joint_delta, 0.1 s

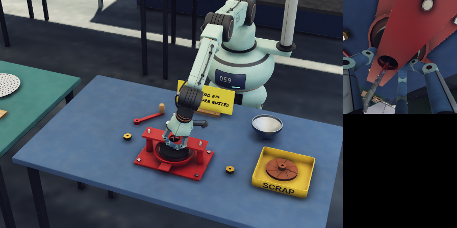R joints -1 66 45 -17 72 7, 647 -58 879, -13 -28 -95, 99 -2 -13, 38, tips 0 -56 146, 6 11 143, -6 11 143. Torso joints 308. Base. Camera 2041 475 2047, -77 -30 -57, -36 93 0

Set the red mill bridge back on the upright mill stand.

R499496496500512498504t500496500i503501500m497501500 B500500500
